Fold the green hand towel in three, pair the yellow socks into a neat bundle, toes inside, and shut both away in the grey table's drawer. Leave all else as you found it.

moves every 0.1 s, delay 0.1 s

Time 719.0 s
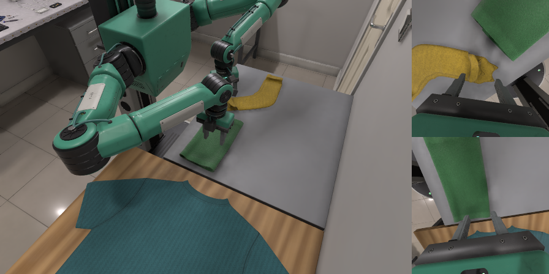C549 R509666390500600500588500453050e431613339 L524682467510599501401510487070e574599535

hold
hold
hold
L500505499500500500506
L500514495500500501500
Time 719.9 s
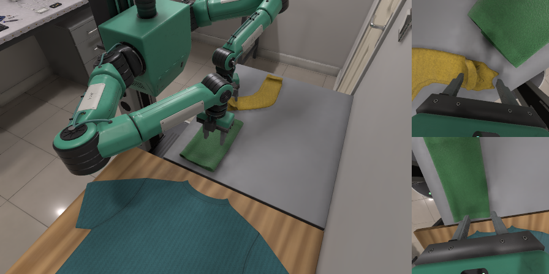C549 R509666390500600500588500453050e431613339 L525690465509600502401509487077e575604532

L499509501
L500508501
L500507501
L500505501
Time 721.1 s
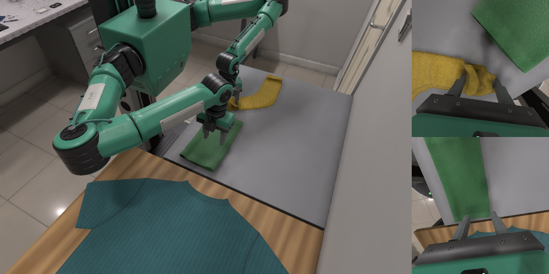C549 R509666390500600500588500453050e431613339 L528694465507600501401507486065e576608535

L508501502500500499496
L508501503
L508501503501500499496
L507501503
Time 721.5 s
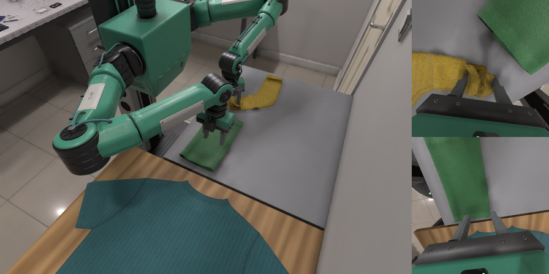C549 R509666390500600500588500453050e431613339 L531694466507600500401507487057e576608537

L506501502500500499496
hold
L501500502500500499496
hold
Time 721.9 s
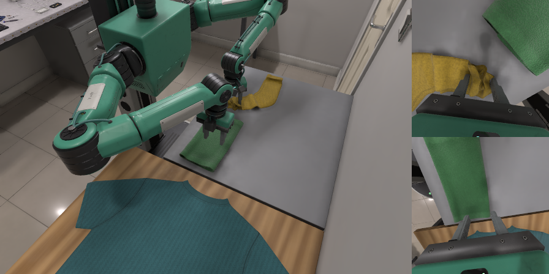C549 R509666390500600500588500453050e431613339 L533694466508600500401508487049e576608539

L500500502501500499496
hold
L500500501500500500496
hold
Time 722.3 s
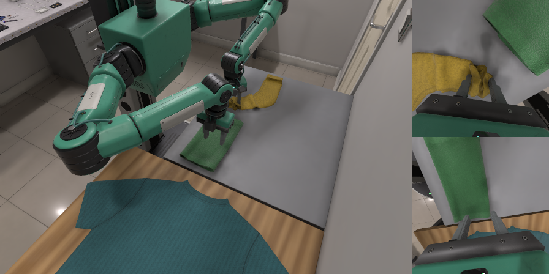C549 R509666390500600500588500453050e431613340 L533694466508600501401508487041e576608538

L499500501500500500496
hold
L499500501500500500496
hold
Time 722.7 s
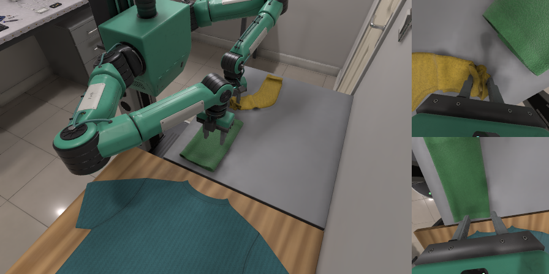C549 R509666390500600500588500453050e431613340 L533694466508600501401508487034e576608538

L500500501500500500496
hold
L500500501500500500496
hold
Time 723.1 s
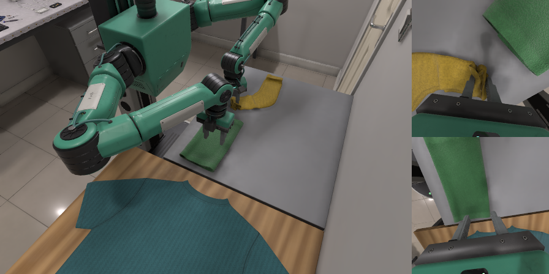C549 R509666390500600500588500453050e431613339 L533694466508600501401508487026e576608538

L499500501500500500496
hold
L499500501500500500496
hold
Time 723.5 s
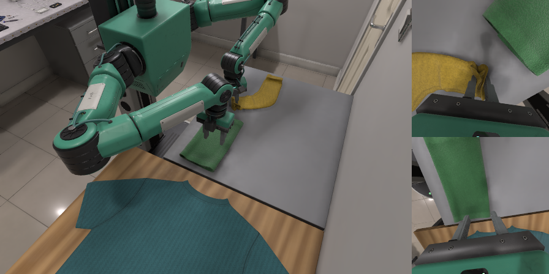C549 R509666390500600500588500453050e431613339 L533694466508600501401508487019e576608538

L500500501500500500496
hold
L500500501500500500497
hold
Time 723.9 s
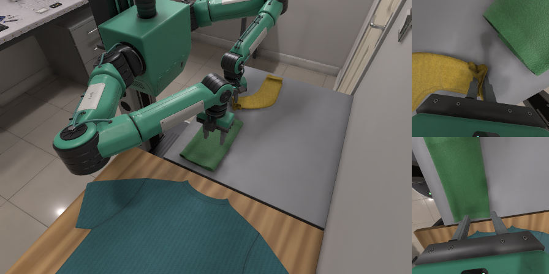C549 R509666390500600500588500453050e431613339 L533694466508600501401508487012e576608538

L499501501500500500497
hold
hold
hold
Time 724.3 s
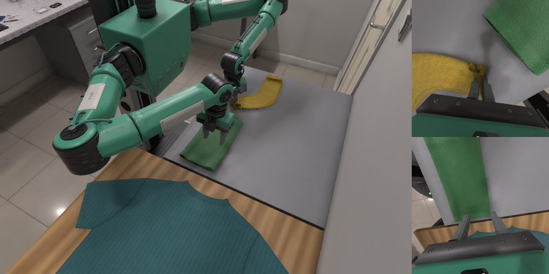C549 R509666390500600500588500453050e431613339 L533694466508600502401509487008e576608538

L500500501499500500497
hold
hold
hold
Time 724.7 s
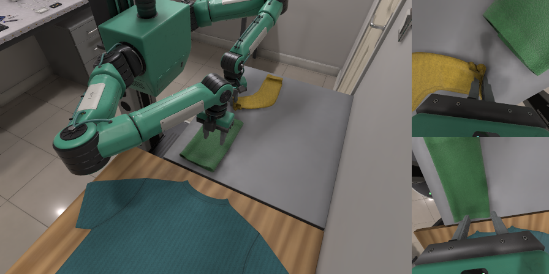C549 R509666390500600500588500453050e431613339 L533694466509600501401509487007e576608538

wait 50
L502491503500496502500
L505481505499491503500
L510471508499486504500
L513465511498483505500
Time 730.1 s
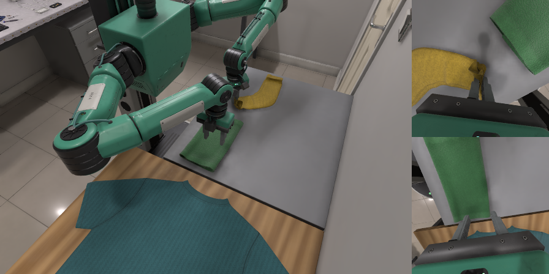C549 R509666390500600500588500453050e431613339 L535689467506600501402506479007e576606542

L519463515498480504500
L523466518499479503500e494486538
L528470520500477501500
L532475523500476500500
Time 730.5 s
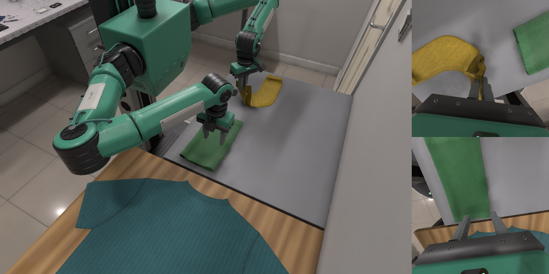C549 R509666390500600500588500453050e431613339 L543674473500600500412500452007e575601557

L535483525500475500500
L536492526500476500500
L535502525500479500500
L534511524500482500500e495510527
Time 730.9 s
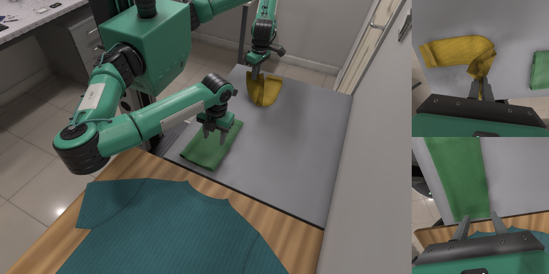C549 R509666390500600500588500453050e431613339 L558669483500600500434500425007e572600572

L532519523500484499500e496512522
L528522520500486499500e497512518
L524523517500488500500
L522523516500490500500
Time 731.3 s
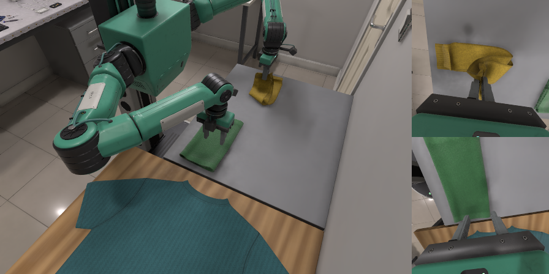C549 R509666390500600500588500453050e431613339 L571677492500600500452500412007e570605583

L519521514
L515520511
L513518509
L510516507500500499513
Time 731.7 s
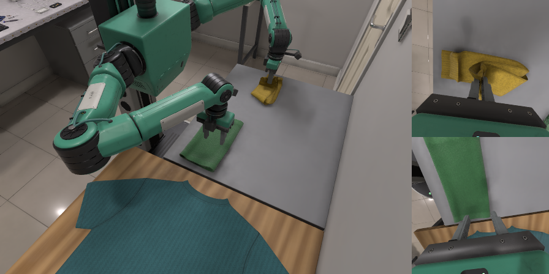C549 R509666390500600500588500453050e431613339 L579686497500600500458500409007e570610587

L505509504
hold
hold
L499499500500499500512
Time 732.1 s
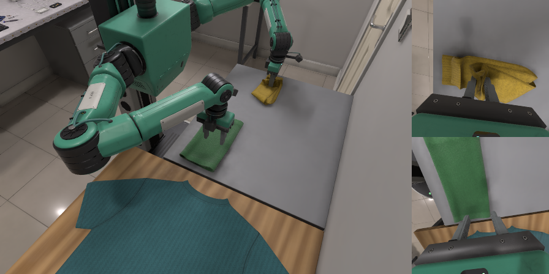C549 R509666390500600500588500453050e431613339 L581690499500600500458500409020e570613588

hold
L499497500500500500500
L499490499
L498482496500501500503e500490496
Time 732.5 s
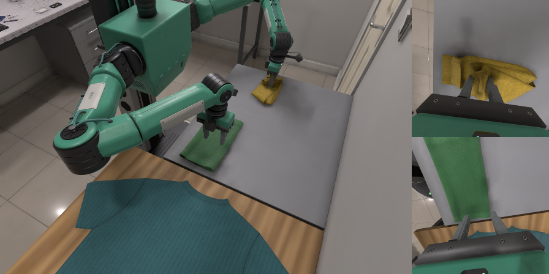C549 R509666390500600500588500453050e431613339 L581689499500600500459500409032e570613588

L494474488501504499500e502484488
R499499500 L491470479502509498508
L488475468504516497500
L486485462506521496503
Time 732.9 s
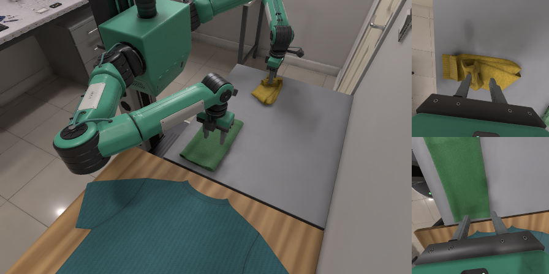C549 R509666390500600500588500453050e431613339 L579679492502600502451503413043e570607584

L485497460506524495500
L485504461506523495500e509491448
L488508470505518497500
L492507479503513498500
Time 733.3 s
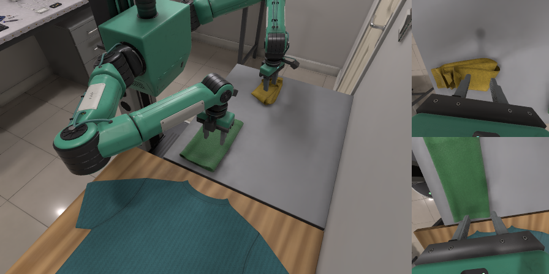C549 R509666390500600500588500453050e431613340 L573678476510599509426514434046e574602564

L496505491501507499500
hold
hold
hold
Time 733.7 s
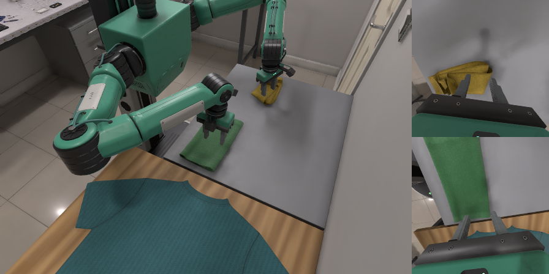C549 R509666390500600500588500453050e431613339 L571680472512599510421516441046e575602556

L499500501
L497505503
L494512506
L491519508
L490523508
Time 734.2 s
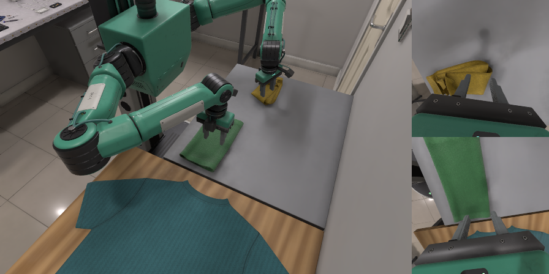C549 R509666390500600500588500453050e431613340 L570683473512599510421516441046e575603556

L493523506
L497520503
L499516502
L499511501
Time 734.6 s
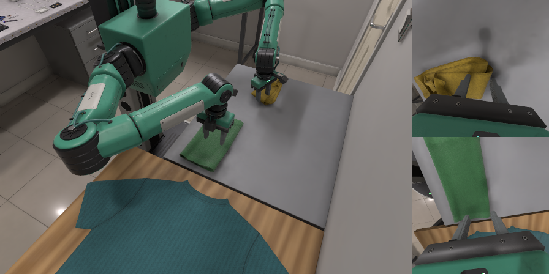C549 R509666390500600500588500453050e431613340 L568692475512599510421516441046e577608557

L500508501
L500508501
L500507501
L500505501500500499496
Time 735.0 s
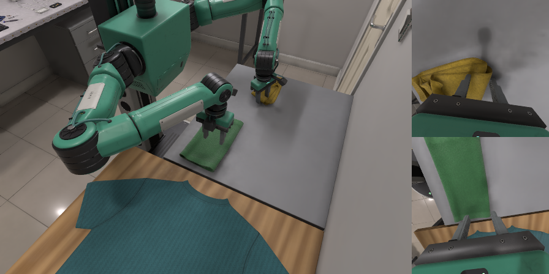C549 R509666390500600500588500453050e431613340 L568694475512599509421515441045e577610557

L502504503
L504503504501500499496
L507502507501500499496
L508501508
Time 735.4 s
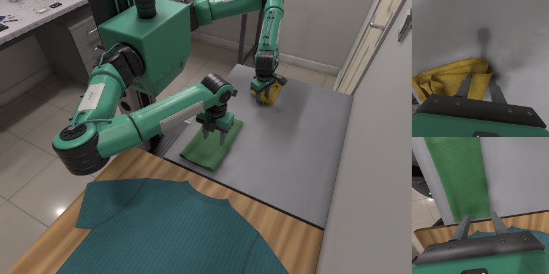C549 R509666390500600500588500453050e431613339 L568694475512599509420515441042e577610557

L508501507500500499496
L507501506
L504500504501500500496
L501501503
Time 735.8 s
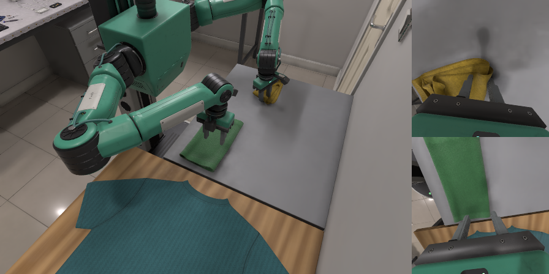C549 R509666390500600500588500453050e431613340 L571694478513599509421515441035e577610560

L500502501500500500496
hold
L499502501500500500496
hold
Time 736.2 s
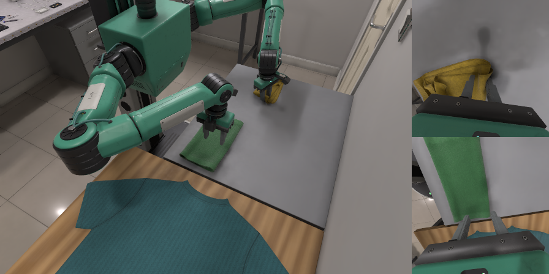C549 R509666390500600500588500453050e431613340 L571694478513599509421516441027e577610560

L499502501500500500496
hold
L499503501499500501496
hold
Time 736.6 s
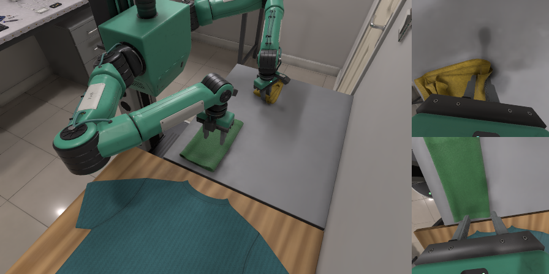C549 R509666390500600500588500453050e431613340 L572694478513599510421517441021e577610560

L498503501500500501496
L498502501
L498503501500500501496
hold
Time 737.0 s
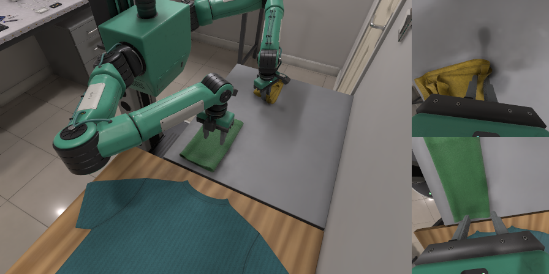C549 R509666390500600500588500453050e431613340 L572694478513599510421516441015e577610560

L498502501499500500496
hold
L499503501500500501497
hold
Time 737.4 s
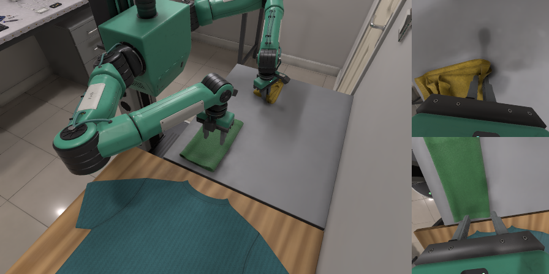C549 R509666390500600500588500453050e431613339 L571694478514599509421516441011e577610560

hold
hold
L499502501500500500497
L499502501500500500505
L498503501500500501505
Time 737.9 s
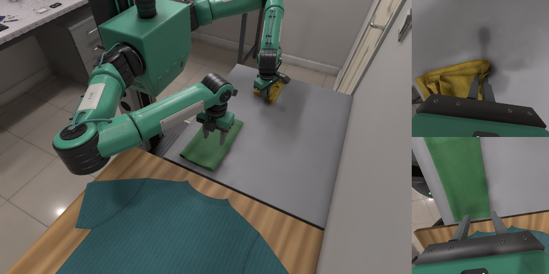C549 R509666390500600500588500453050e431613339 L572694478513599510421516441008e577610560

hold
hold
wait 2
L500492504498496502500
L501483507495490505500
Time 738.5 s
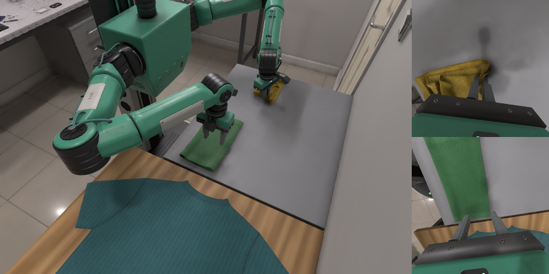C549 R509666390500600500588500453050e431613339 L571693478513599510421516441008e577610560

L503473512492484508505
L505467517490479509500
L508464523489475508500
L511468527489472507500e483498549
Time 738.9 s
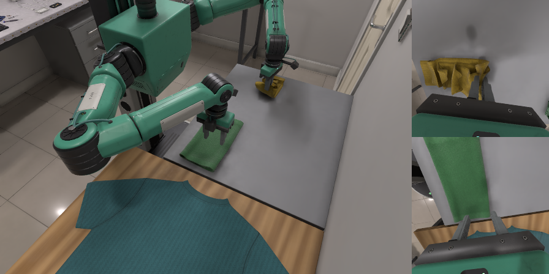C549 R509666390500600500588500453050e431613339 L574682483501600499438500422007e574609572

L513475531489470506500
L514483533489471505500
L514495534487474504500
L514505534484477503500
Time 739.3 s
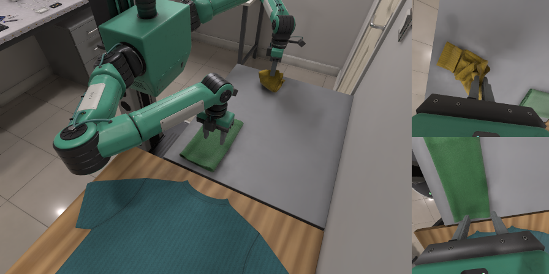C549 R509666390500600500588500453050e431613340 L579673496496598482476482405007e566611594

L514515532483479501500
L513519529484482501500
L511520524487487501500
L508519520490493500500
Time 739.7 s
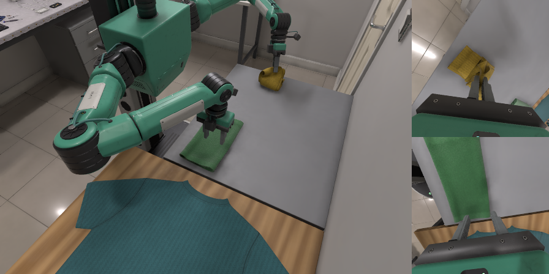C549 R509666390500600500588500453050e431613340 L585679509502592460504460409007e553621616

L506517515492498499500
L505515511494500499514
L502509506
L500502502499500500500
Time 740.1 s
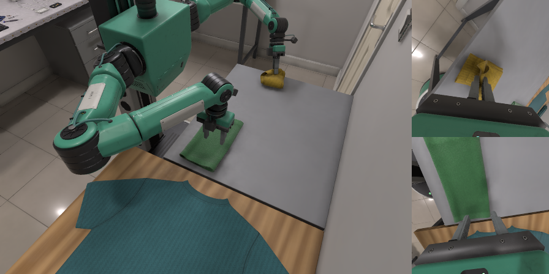C549 R509666390500600500588500453050e431613340 L588686515504587450506450413017e545626624

hold
hold
hold
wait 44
L499499500500500500513
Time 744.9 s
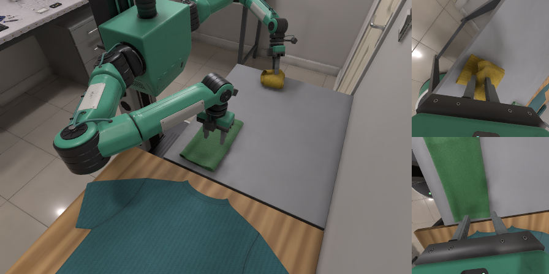C549 R509666390500600500588500453050e431613340 L588687515504587450506450414021e544627624

hold
hold
hold
hold
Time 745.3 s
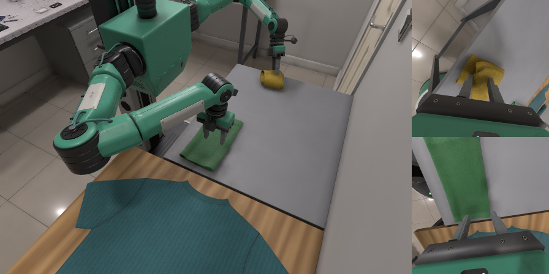C549 R509666390500600500588500453050e431613340 L588687515504587450506450414034e544627624

hold
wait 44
L499497501
L498489504
L496481507500501499500
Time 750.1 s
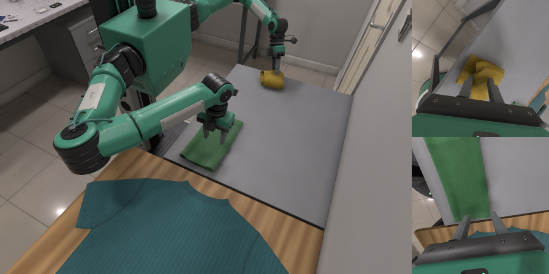C549 R509666390500600500588500453050e431613340 L588686515504587450506450414034e544627624

L492476504501507498500
L489476498503515496504e504492496
L490481493504523494500e512490489
L491487492505529493506e515490487
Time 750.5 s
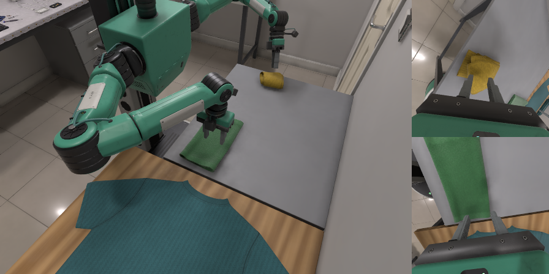C549 R509666390500600500588500453050e431613340 L586678517501587451496451413035e543625626

L490490491506532492500
L490491490506532492503
L490491488505532492500
L489492487505532492503
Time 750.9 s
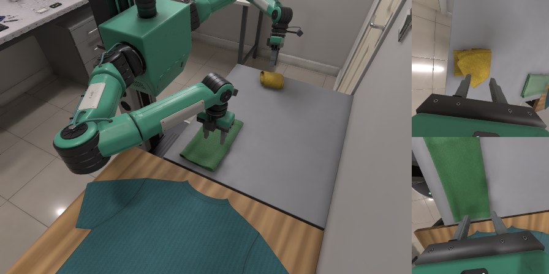C549 R509666390500600500588500453050e432613340 L582673513492591460454461420044e549622620

L489492486506532492500e520488477
L489492486506532492503e520486474
L490491486506532492500e519487474
L490491486505531492503e517489475
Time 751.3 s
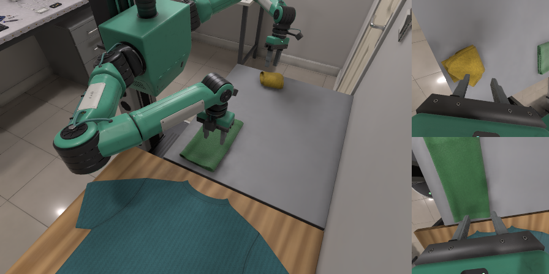C549 R509666390500600500588500453050e432613339 L578670507486595472419473448050e557617610

L490492486505531492500e517489472
L490492486505532492503e515488474
L491491485506532491500
L491491485506532491500
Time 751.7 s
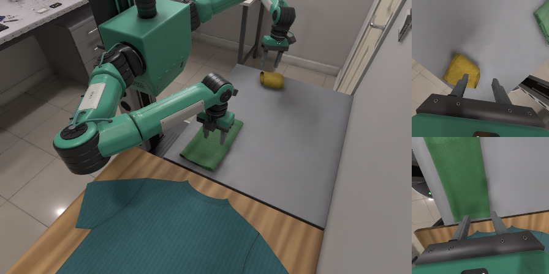C549 R509666390500600500588500453050e431613340 L574667501488598485402486488056e563612600

L491492485506531492500
L492492487505530493504
L493493489504524494500
L495495492503518495500e505491485
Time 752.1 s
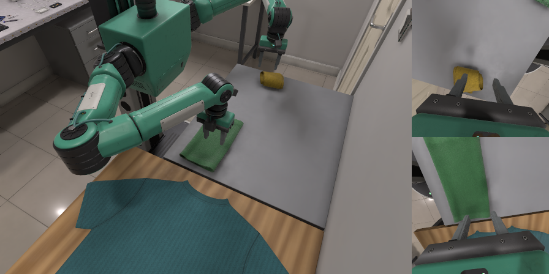C549 R509666390500600500588500453050e431613340 L571664495496600497405497532060e568608589

L497497496501509498500
hold
L500499501500500500500
hold
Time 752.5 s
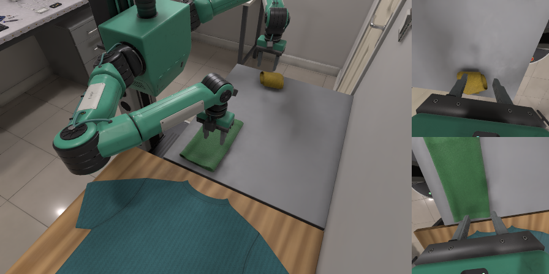C549 R509666390500600500588500453050e431613339 L570663492500600500412500547060e569606585

hold
B493500500
B482500500
B469499500
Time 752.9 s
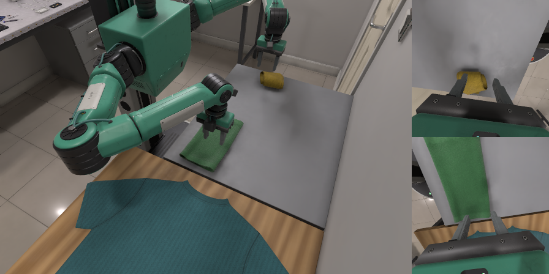C549 R508667390499600500588500453050e431613340 L569663493500600500412499547060e569606585

B458499500
B447499500
B440499500
B436499500
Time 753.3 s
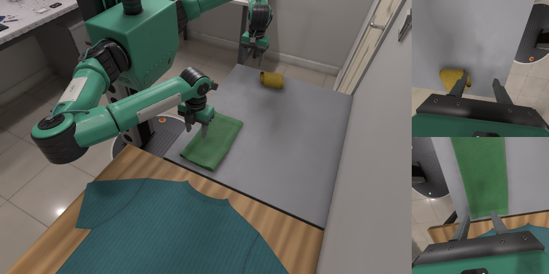C549 R491666399500600500588500453050e416613347 L552663502500600500412500547060e554606593

B434499500
B435499499
B438499499
B444499500
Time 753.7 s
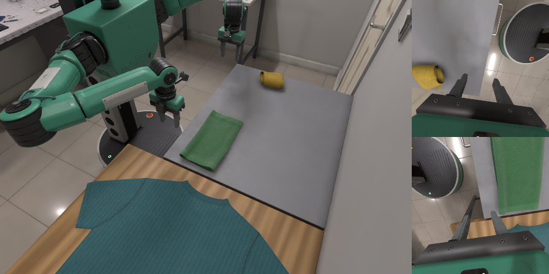C549 R466666411500600500588500453050e392613359 L527663514500600500412500547060e530606605

B453499500
B463499500
B476500500
B490500500
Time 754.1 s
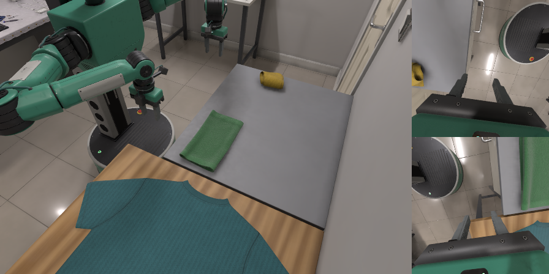C549 R450666419500600500588500453050e373613369 L511662522500600500412500547060e512606614

hold
hold
hold
hold
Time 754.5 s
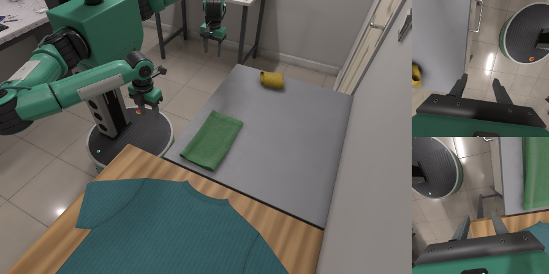C549 R449667420500600500588500453050e371613370 L511663522500600500412500547060e510606615

hold
hold
hold
L494506493499500496497
